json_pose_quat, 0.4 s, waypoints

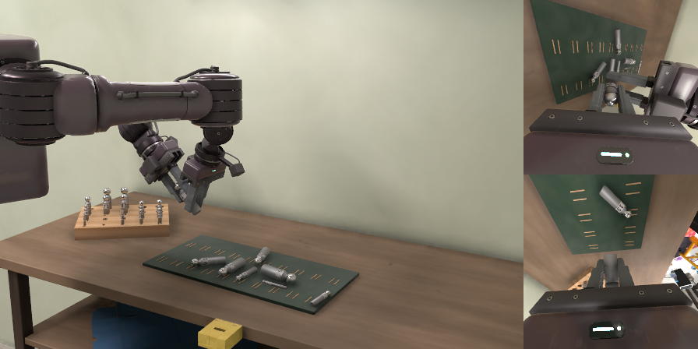R 521 54 141, -12 32 -94, -94 -34 0, 23. L 511 81 163, 25 -67 -70, 24 -66 71, 23. Base. Camera -215 -1150 586, 60 76 -25, 79 -61 2
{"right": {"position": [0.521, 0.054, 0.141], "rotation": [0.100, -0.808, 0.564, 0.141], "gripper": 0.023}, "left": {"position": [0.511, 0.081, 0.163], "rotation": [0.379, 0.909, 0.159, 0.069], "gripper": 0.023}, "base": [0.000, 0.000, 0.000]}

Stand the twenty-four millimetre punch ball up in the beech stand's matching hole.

{"right": {"position": [0.522, 0.054, 0.142], "rotation": [0.101, -0.812, 0.557, 0.142], "gripper": 0.038}, "left": {"gripper": 0.000}}
